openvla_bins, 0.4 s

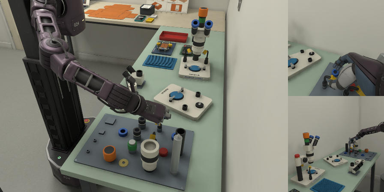R 51 66 818, 17 34 92, 96 16 -23, 34, tips 12 16 104, 20 63 106, 6 62 105, -8 34 56, -18 33 50. Base. Camera 651, 0 -81 -59

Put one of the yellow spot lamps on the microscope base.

128 131 129 128 129 129 107 128 128 128 128 128 128 128 128 128 128 128 128 128 128 128 128 128 128
